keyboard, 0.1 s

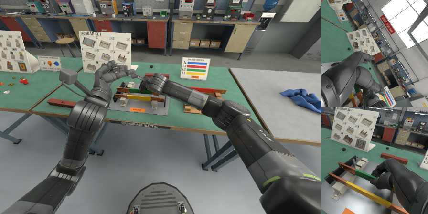R -117 411 512, -50 85 15, 3 -16 99, 1, tips 16 40 125, 21 56 126, 4 55 125, -13 53 122, -27 54 108. L -147 200 387, 62 -8 78, 78 -6 -62, 96, tips 15 12 123, 21 -106 124, 4 -106 125, -13 -107 122, -28 -104 102. Base. Camera 479, 0 74 67, 100 -1 0

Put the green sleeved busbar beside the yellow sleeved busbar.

R> f3 x1
